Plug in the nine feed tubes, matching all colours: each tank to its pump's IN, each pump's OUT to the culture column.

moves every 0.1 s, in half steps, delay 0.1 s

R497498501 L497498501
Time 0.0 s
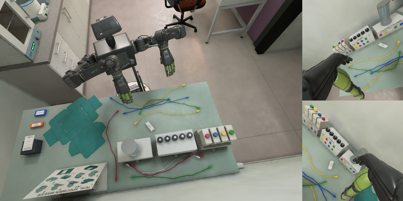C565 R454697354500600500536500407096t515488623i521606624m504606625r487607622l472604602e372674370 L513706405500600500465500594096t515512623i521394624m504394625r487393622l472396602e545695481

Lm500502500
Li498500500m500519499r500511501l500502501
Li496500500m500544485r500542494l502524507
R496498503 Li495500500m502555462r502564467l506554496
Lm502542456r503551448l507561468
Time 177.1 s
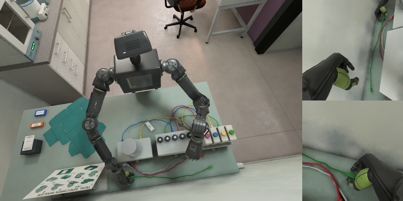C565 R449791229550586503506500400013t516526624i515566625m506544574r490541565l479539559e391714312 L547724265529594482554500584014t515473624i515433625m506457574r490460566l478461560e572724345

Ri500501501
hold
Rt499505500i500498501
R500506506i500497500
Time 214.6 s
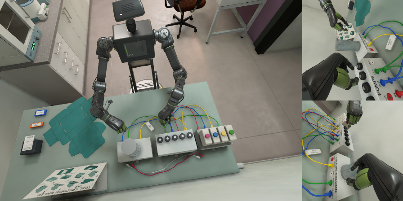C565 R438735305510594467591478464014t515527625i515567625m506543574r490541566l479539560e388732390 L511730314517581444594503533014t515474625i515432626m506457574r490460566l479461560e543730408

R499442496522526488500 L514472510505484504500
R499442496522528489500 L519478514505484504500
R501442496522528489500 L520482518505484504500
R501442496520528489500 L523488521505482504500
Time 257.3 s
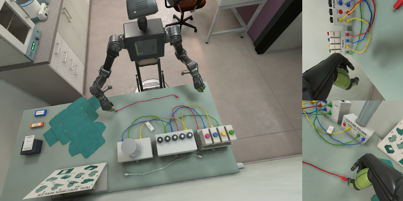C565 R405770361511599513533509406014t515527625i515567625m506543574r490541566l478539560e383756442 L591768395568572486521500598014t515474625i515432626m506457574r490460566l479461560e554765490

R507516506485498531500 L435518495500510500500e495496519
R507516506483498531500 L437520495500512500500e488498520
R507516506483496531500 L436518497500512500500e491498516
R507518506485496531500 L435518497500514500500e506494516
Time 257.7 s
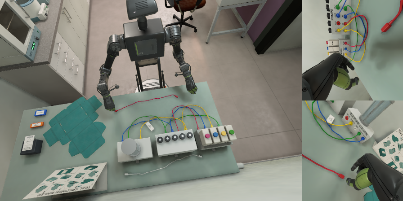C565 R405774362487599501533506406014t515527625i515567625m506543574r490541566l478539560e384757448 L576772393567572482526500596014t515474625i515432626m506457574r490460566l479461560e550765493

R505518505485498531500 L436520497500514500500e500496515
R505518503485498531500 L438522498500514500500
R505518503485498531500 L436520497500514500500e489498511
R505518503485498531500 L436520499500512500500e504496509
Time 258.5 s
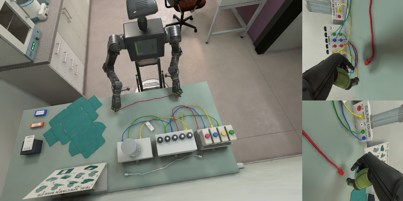C565 R406782363443580480535501406014t515527625i515567625m506543574r490541566l478539560e388760459 L547781392562572468545500589014t515474625i515432626m506457574r490460566l479461560e547764498

R502512501494498513500 L461516506e503500503
R502506501 L476512504500504500500e497500503
R502502501499500502500 L492504500500502500500
hold
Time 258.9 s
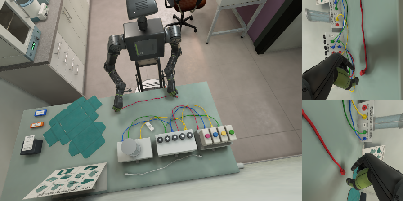C565 R406785363435572475536500407014t515527625i515567625m506543574r490541566l478539560e389761461 L539784393561571465550500587014t515474625i515432626m506457574r490460566l479461560e547764499

R500498500
hold
hold
R505518503 L506516502499500502500
R509536506500498500500 L508534502501500502500
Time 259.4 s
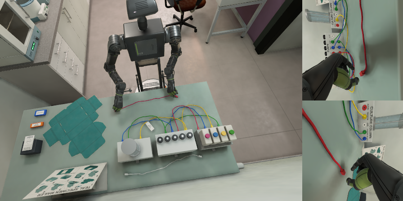C565 R406785363435572475536500407014t515527625i515567625m506543574r490541566l478539560e389761461 L538785393561571465550500587014t515474625i515432626m506457574r490460566l479461560e547764499

R507536504 L505536503
R504526501 L504526501
R502514501 L502514501
hold
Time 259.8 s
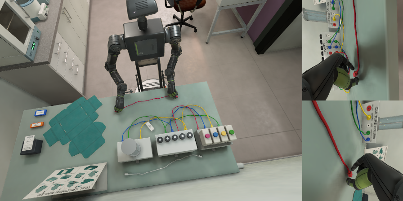C565 R407792364435572474537500407014t515527625i515567625m506543574r490541566l478539560e391762464 L539791393560572466550500587014t515474625i515432626m506457574r490460566l479461560e547763501

Rt501500500 Li500501500
hold
Li500502499
hold
R501500498 Li501502499
Rt502500500
R501500498
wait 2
Rt501506500i500495500 Lt500494500i500503501
hold
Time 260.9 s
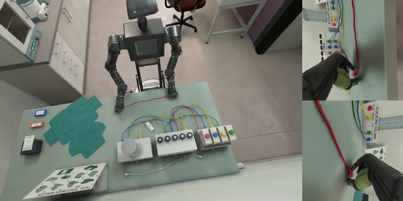C565 R407793364435572474537500407014t514526625i515567625m506543574r490541566l478539560e391762464 L539792393560572465550500587013t515473625i515434625m506457574r490460566l479461560e547763501

Rt501506500i501495500 Li500504500
Rt501506500i501494500 Lt500495500i501507500
Rt501505500i501494500 L502502499t500495500i501507500
Rt501505500i501493500 Lt500495500i501507500
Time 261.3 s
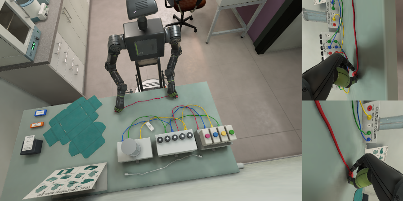C565 R407792364435572474537500407006t515532625i515563626m506543574r490541566l478539560e391762464 L539792393560572465550500587006t515467625i515436626m506457574r490460566l479461560e547763501

Rt500506500i501492500 L502502501t500495500i501509499
Rt501505498i501494498 Lt501495498i502509497
Rt501510496i502489495m500500498r500500498l500500498 Lt501490496i502514495m500500497r500500498l501499498
Rt502515494i503484493m500500497r500500497l501500497 Lt502485494i503517493r500500497
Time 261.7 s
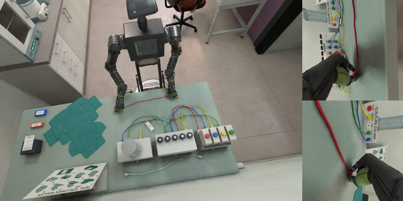C565 R407792364435572474537500407002t515535626i515559627m506543574r490541566l478539560e391762464 L539792393560572465550501587002t515465625i515439627m506457574r490460566l479461560e547763501

Rm500500497 Lm500500497l501500497
Rm500500497r500500497l501501497 Lm500500497r500500497l500500497
Rm500500497r500500497 Lt501485495m500500497r500500497
Rm500500497l500500498 Lm500500497r500500497l500500498
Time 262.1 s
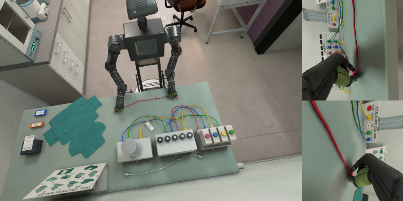C565 R407792364435572474537500407000t515536624i516559626m506544571r490540563l479540556e391762464 L539792393560572465550500587000t515464624i516441626m506456571r490460563l479461557e547763501

Rm500500497r500500497l500500498 Lm500500497r500500497l501499498
hold
Rm500500497r500501497l500501498 Lm500500497r500499497l500499498
hold
Rm500500497r500501498l500501498 Lm500500497l500500498
R501488496500498500500t502521492i504478491m500501498r499501499 L502488492t502478492i504523491m500499498r499499499l500499499
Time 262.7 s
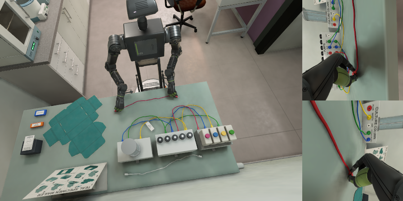C565 R407792364435572474537500407000t515536624i516559626m506544566r490541558l479541553e391762464 L539792393560572465550500587000t515464624i516441626m506456565r491459558l479459553e547763501

R504464486t503526489i505473488m500501498r499501499 L505466474500502500500t503474489i505527488m500499498l500499499
R504438476500496500500t502523491i504477490 L506440456t503477490i504524489r499499499
R508424469500494500500t502516494i503484494r500501499 L507424444502502501500t502485494i500517493r500499499l500499499
R513416466500492500500t502512496i502488496m500500499l500500499 L503416436502506501500t502488496i502514495r500498499
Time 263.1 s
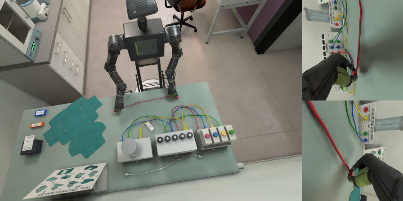C565 R408785361436572473539500408000t515536624i516558626m506545563r490542557l478542551e390761460 L540785388560572465550501586000t515463624i516441626m506455563r490458557l478459552e549765494

R518414465502486501500r500501499 L496416432500510500500
R527418468502482501500 L491418433500512500500
R539422469500478500500i501487495 L489418433500516500500
R550426470500474500500 L490418431500518500500
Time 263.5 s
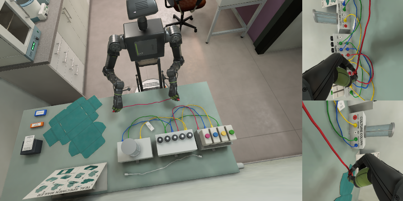C565 R412767353439572467548500412001t515536624i517558626m506545562r490543556l478542551e388760446 L539767373557572461556500583001t515464624i516441626m506455563r490457556l478458551e551768470

R560430469500472500500 L492420431500520500500t502484494i502516494
R572438472500470500500 L493424434499520502500t503481493i503519493
R583446475500468500500 L494426436499520502500t503479492i503521492
R591456479500468500500 L497432441500522500500t503477491i504524490
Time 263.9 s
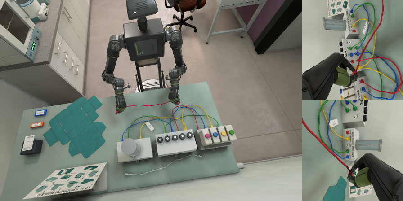C565 R423753346446572457563500422001t515536624i516558626m506545562r490543556l478542551e391756430 L537751359552572454567500574001t515464624i516441626m506455563r490457556l478458551e553763445

R596464482501468498500 L500438446500522500500t504475489i505526488
R597468485501468498500 L501442451499522502500t504474488i506527487
R598472483498466499500 L499446450499524502500i505527487
R595482480498466499500 L501458449498524499500t503474489
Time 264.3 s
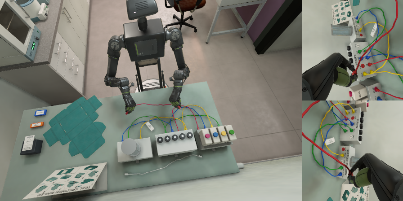C565 R447744340460572444582501442001t515536624i516558626m506545562r490543556l478542551e400753417 L535736344542572445580500560000t516463624i516441626m506455563r490457556l478458551e556754428

R586498474501464498500t503516495i503485495 L501474451498524499500
R571520467501462498500t503518493i503482493 L501502457500526500500
R550546462501462498500t503521492i503479491 L502532463500526500500e504498499
R530568458501462498500t504523491i504477490 L502560471500524500500e502512515
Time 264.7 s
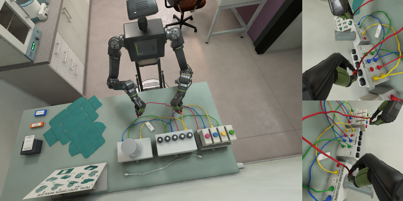C565 R465743335474572436593501463001t515536624i516558626m506545562r490543556l478542551e407750409 L535730334532572439589500546000t515463624i517442626m506455563r490457556l478458551e559746420

R512586456499464498500t504525489i505474488 L499580479499524502500t503477490i503524489e503520526
R502594453498468499500t504526489i505473488 L500590484500524500500t502485495i502516494m500500499e505520526
R500596454500468500500 L502594486500522500500t502488496i500513495e502516521
R500590454501470498500 L502588484500520500500
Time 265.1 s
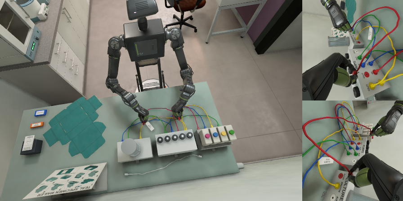C565 R472761323495572431600501493000t515537624i516558626m506545562r490543556l478542551e404750409 L535748327519572434596500527000t515463624i518441626m506455563r490457556l478458551e560750425

R500580454501474498500 L503576480498518499500
R499560456498482499500 L505560474500514500500
R501538457498490499500 L505536466
R505518468 L504516470t502486496i502515495m500500501
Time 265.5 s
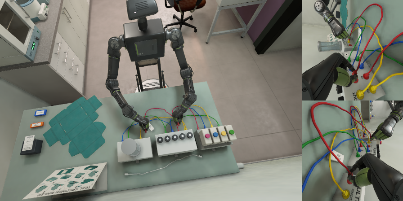C565 R473779313508572431599500512000t515536624i517558626m506545562r490543556l478542551e406747405 L535765321510572432599500514001t516464624i516441626m506455562r490457556l478458551e560750426

R501504488t504524490i504476489
Rt504522491i503478490 L500496500498500499500t502487496i502513496
Rt503514495i502486494 L499496504
R499496502t503512496i502488496 Li502514495
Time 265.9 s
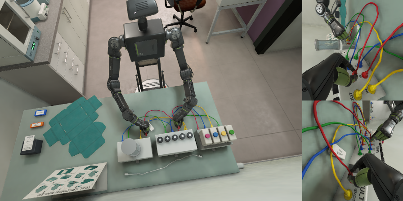C565 R474782308509572431599500514000t515536624i516558626m506545562r490543556l478542551e409745402 L536768317509572431599500513001t516464624i516441626m506455563r490457556l478458551e559748423

hold
Rt502513496
L499496502
hold
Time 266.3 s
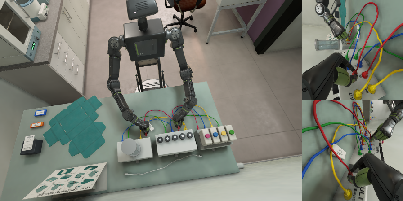C565 R474782308509572431599500513001t516536624i516559626m506545562r490543556l478542551e410745402 L536768317509572431599500513001t516464624i516441626m506455563r490457556l478458551e559749423

R498496506 L499494504
hold
hold
hold
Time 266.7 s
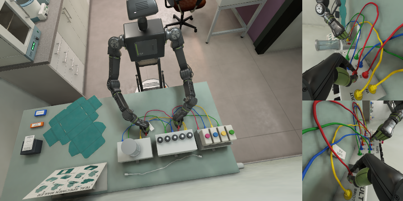C565 R474781309509572431599500514001t516536624i516559626m506545562r490543556l478542551e409745402 L535767317509572431599500513001t516464624i516441626m506455563r490457556l478458551e559749423

R499498496502496501500 L500498494502498501500
R499496489502490501500 L501496488504496501500
R499496487500490500500 L502496486506494502500
R501498490500492500500t500512496i502486495 L501498488t500488495
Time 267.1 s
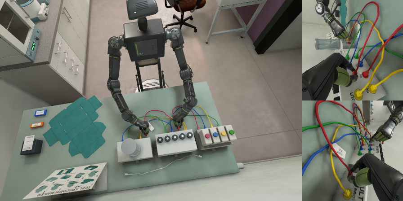C565 R474781307511573432599500517001t516536624i516559626m506545562r490543556l478542551e410744401 L536767316510573432599500515001t516464624i516441626m506455563r490457556l478458551e558747421

R500498492 L501498490502498501500
R500496492500498500500 L500498492
R500496492 L502496492
R502498492 L502496492
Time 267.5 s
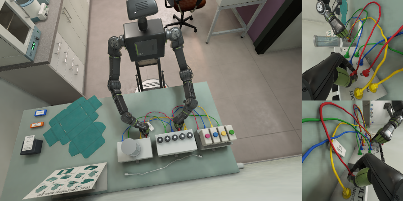C565 R474781305514573433598500521001t515536624i516558626m506545562r490543556l478542551e413742398 L536768313511575435599500517001t515464624i516441626m506455563r490457556l478458551e557745418

R500498492t501514496i503485495 L502498492t501486496i502515495
R501496490t501516494i503483493 L503498490t501483495i503517494
Rt501519493i504480492 Lt501481493i504520492
Rt500521491i503478490 Lt501478492i504523491
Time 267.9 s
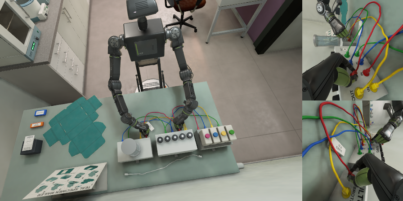C565 R474781304514573433598500521001t517536624i516558626m506545562r490543556l478542551e414740397 L536767312511575435599500516000t517464624i516441626m506455563r490457556l478458551e557744417

Rt500524490i503475489 L502498494t501476490i504525488
Rt501526489i500473487 Lt501474489i502528487
R502498499500500500500
Rt504525489 Li505527487
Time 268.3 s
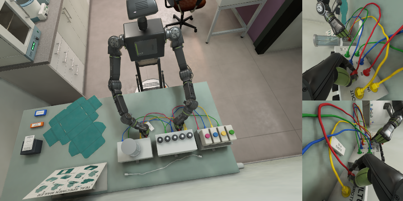C565 R474781303514573433598500521000t515537624i519558626m506545562r490543556l478542551e415740397 L536767312511575435599500516000t517463624i516442626m506455563r490457556l478458551e557744417

hold
R500498494
hold
Rt503527488i505473487 Lt500473488i505528487
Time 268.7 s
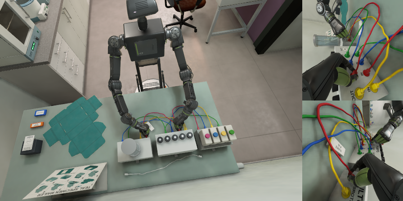C565 R474781304514573434598500521000t516537624i516558626m506545562r490543556l478542551e415740396 L536767312511575435599500516000t517463624i516442626m506455563r490457556l478458551e557743417

R498498491t503530486i506469484 L506498493t501470485i506531484
R497500487 L509498490t501469485i506532484
R498498483 L508498486
R500498477t503530486 L509498482i506532483
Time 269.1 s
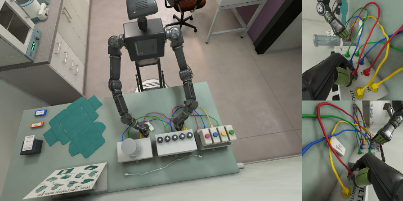C565 R474782303514573434598500522000t516537624i517558626m506545562r490543556l478542551e415740396 L536767311511575435599500516000t517463624i517441626m506455563r490457556l478458551e557743416

R501498473 L510498478e506482487
R500498471 L511500474e509480488
R498498470 L515500475
R495500474 L515500481
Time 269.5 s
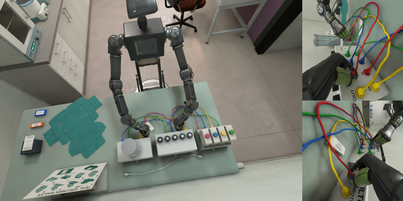C565 R474782302515574434598500522000t518537624i517558626m506545562r490543556l478542551e418738394 L536767310510575435599500516000t518462624i516441626m506455563r490457556l478458551e558741414

R492500477 L515498483
hold
hold
R496500491 L508500492
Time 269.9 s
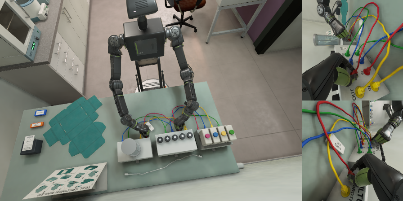C565 R474781301515574434597500522000t518538624i517559626m506545562r490543556l478542551e418737394 L536768310510575435599500515000t518462624i516441626m506455563r490457556l478458551e558740414

R498500501 L502500499
R499500504 L499498502
R500498506 L499498504
R500498506 Lt503470485
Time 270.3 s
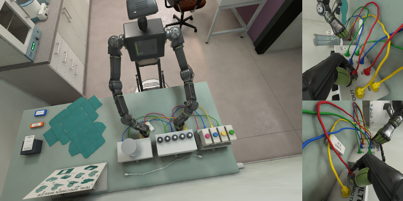C565 R474782302515573433598500522000t517538624i517559626m506545562r490543556l478542551e416739395 L536768310510575435599500516000t517463624i516441626m506455563r490457556l478458551e558742416

Rt503530485
Rt502524490i504475489
Rt501516494i502483493r500501499l500501500
Rt501514495i502484494
Rt502515495
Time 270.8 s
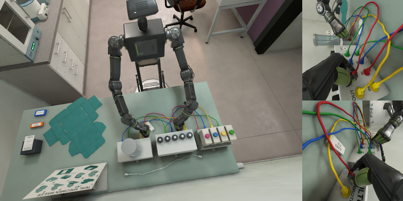C565 R474782302514573433598500521000t516537624i516559626m506545562r490543555l478542550e415740396 L536768310511575434599500516000t517463624i516442626m506455563r490457556l478458551e559742416

Rl501500500
R498498506 Lt503472487i506529486
Lt502479492i504521492m500500499
Rt503519493i503481493r500499501 Lt501485495i502515495
Rt504522491i504478491
Rt504525489i505475489 Lt501482493i500520492
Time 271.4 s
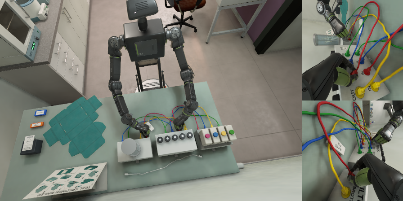C565 R474782302514573433598500521000t516536624i516559626m506545562r490544555l478542550e415740396 L536767310511575434599500517000t517463624i519441626m506455562r490457556l478458551e559742417

Rt502513496i502487496 Lt501491497i502510497
Rt500499500i500500499r500501499 Lt501500500i502501500
Rt500497500i500502500 Lt501502500i502498500
Rt500496500i499504500 Lt501504500i501496500
Rt500491500i499508500m500500502r500499502l500499501 Lt500509500i501492500m500501503r500501502l500501501
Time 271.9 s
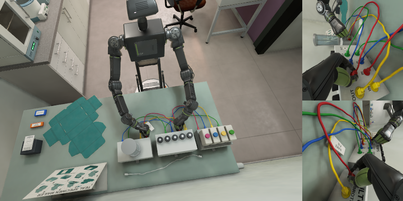C565 R474782303514573433598500521004t515534624i515561626m506545562r490544555l478542550e415740397 L536768310511575434599500517003t517465624i517439626m507455562r490457556l478458551e559743417

Rm500499507r500497504l501498505 Lt499508500i499493499m500501506r500504504l501503503
Rt500495500i500503500m500499505r500498504l500498504 Li498496499m500499507r500501505l501502506
Rm500499507r500498507l501498506 Lt499502500i498500499m500500506r500501503l500501504
Rm500500505l500500503 Lm500500506r500499505l500500502
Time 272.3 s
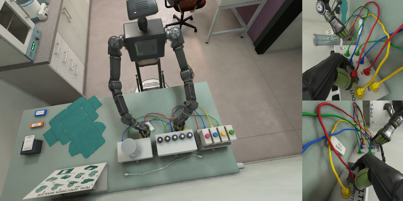C565 R474782303514573433598500521014t515527624i515568626m506544568r490541559l478540554e415740397 L536768310511575434599500517015t516473624i516432625m507455568r490459560l479460555e559743417

Rm500500505l500500503 Lt499500500m500500502l500500502
Rr500500502l500500502 Lm500500502
R499496504m500500502r500500502 L499496504m500500502r500500502
R498482514 L499488510l500500502
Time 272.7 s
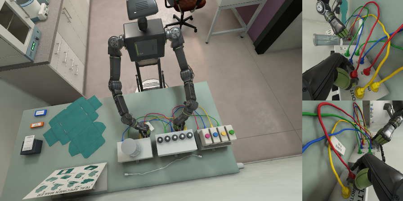C565 R474782303514573433598500521014t515527624i515567626m507543573r490540564l478540558e415740397 L536768310511575434599500517015t515474624i516433625m507456572r490459564l478460557e559743417

R495462532l501500501 L498476522
R495442542502504499500 L495458532r500501501
R495428542505510495500 L493442540500498500500l501501501
R496420530510516492500 L495434532502494501500
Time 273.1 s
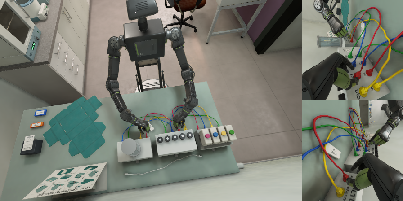C565 R473773309513574434598499519014t515527624i515567626m507543574r490540566l479539559e408742399 L536761315511575434599500517014t515473624i516433625m507456574r490459566l478460559e561744419

R498422514515524492500 L495432517504490501500
R502428501518528488500 L497428503505488503500
R503432495520530487500 L499430498505486503500
R502432494520530489500 L502430494505486503500
